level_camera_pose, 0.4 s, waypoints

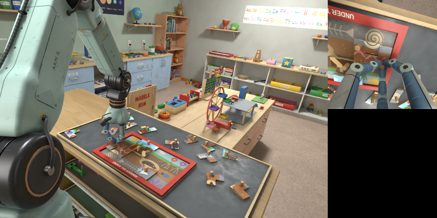R -149 464 749, -1 100 0, -58 -1 81, 6, tips 0 -11 145, 9 5 145, -10 6 145. Base. Camera 511, 3 39 92, 100 -8 0
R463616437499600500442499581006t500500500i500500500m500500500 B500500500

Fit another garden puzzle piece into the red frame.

R463618437499600500442499581000t500501499i499500499m501500500
